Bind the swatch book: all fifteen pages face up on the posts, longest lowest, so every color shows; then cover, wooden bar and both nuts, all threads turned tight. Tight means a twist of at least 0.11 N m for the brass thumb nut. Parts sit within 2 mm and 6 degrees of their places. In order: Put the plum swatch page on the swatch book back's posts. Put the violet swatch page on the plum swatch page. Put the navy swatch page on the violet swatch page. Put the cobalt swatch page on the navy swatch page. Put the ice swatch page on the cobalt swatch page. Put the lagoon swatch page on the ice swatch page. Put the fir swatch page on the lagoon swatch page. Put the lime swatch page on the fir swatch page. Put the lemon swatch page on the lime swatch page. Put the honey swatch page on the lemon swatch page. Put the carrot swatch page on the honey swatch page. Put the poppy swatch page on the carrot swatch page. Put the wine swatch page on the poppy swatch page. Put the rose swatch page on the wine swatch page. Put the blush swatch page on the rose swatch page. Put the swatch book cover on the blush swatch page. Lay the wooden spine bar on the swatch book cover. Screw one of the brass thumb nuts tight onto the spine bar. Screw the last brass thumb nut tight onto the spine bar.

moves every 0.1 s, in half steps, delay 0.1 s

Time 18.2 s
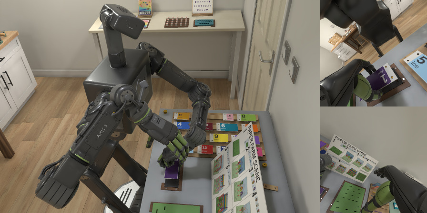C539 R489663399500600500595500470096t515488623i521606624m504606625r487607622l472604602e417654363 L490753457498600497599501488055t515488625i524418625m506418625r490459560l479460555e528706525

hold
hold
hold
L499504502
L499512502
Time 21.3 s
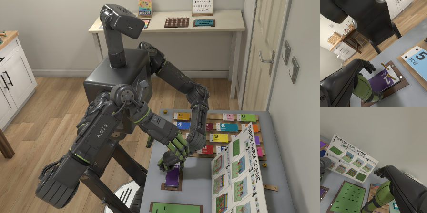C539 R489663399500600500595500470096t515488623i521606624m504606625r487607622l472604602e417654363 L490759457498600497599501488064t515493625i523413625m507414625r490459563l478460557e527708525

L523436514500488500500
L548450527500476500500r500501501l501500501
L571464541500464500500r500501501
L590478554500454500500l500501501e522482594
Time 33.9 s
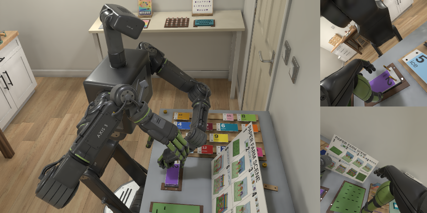C539 R489663399500600500595500470096t515488623i521606624m504606625r487607622l472604602e417654363 L490754458497600497599503488065t515494625i524414626m506413626r490458563l478460557e528707525

L535450527500476500500e526476544
L557466541500466500500r500501501l500501501
L579482559501456502500r500501501
L589492571501450502500
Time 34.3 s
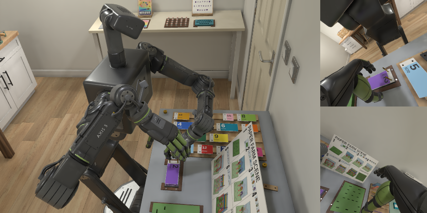C539 R489663399500600500595500470096t515488623i521606624m504606625r487607622l472604602e417654363 L500745464498600497600503508065t515494625i524414626m506413626r490459565l478460559e533702535

L595498578502448499500r500501501l501500501
L599498576502448499500
L597500571500446500500
L597502564500446500500
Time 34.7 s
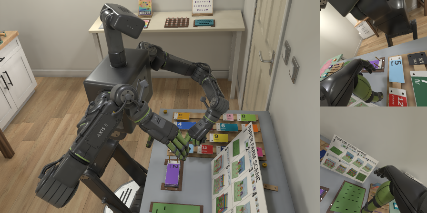C539 R489663399500600500595500470096t515488623i521606624m504606625r487607622l472604602e417654363 L522744480498600497588503547066t515494625i524414626m506413626r490460566l479461560e534700560

L594500555502446499500e487478567
L591500545502446499500e489480552
L586502528502446499500e492488534
L577506512500446500500e493496519
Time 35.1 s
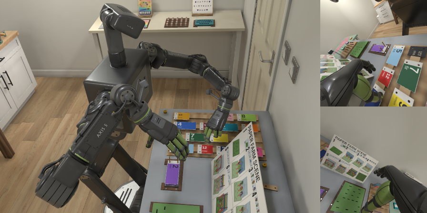C539 R489663399500600500595500470096t515488623i521606624m504606625r487607622l472604602e417654363 L542745491499600498562503578066t515494625i524414626m506413626r490460566l479461560e530696576

L569518492500448500500e498504499
L559532474502450499500
L545546461501456498500
L530550462499466498500
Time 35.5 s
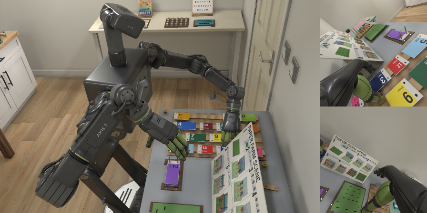C539 R489663399500600500595500470096t515488623i521606624m504606625r487607622l472604602e417654363 L557751488499600499528502596066t515494625i524414626m506413626r490460566l479461560e530696576

L515540473499480498500
L505524484499490498500
L500510494
hold
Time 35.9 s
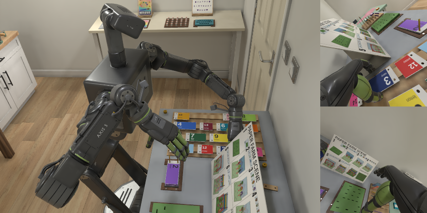C539 R489663399500600500595500470096t515488623i521606624m504606625r487607622l472604602e417654363 L561758482500600498514502599066t515494625i524414626m506413626r490460566l479461560e530701571

hold
L496512501500498500500
L494526502
L494528502
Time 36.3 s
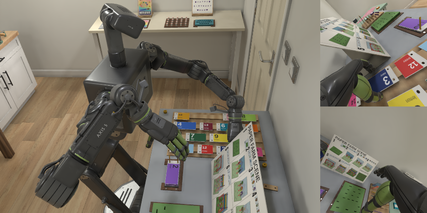C539 R489663399500600500595500470096t515488623i521606624m504606625r487607622l472604602e417654363 L560761483500600499513501599066t515494625i524414626m506413626r490460566l479461560e529701571

L498520501
L498512501
L499506502
Lt500499500
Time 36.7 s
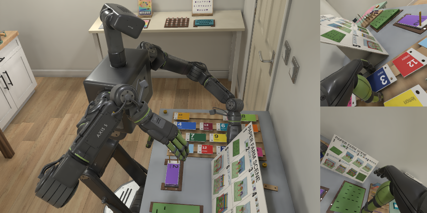C539 R489663399500600500595500470096t515488623i521606624m504606625r487607622l472604602e417654363 L560764482500600499513501599066t515494624i524414626m506413626r490460566l479461560e528703570

hold
Lt500498500
hold
Lt500494500i500504500m500505500
L499500502
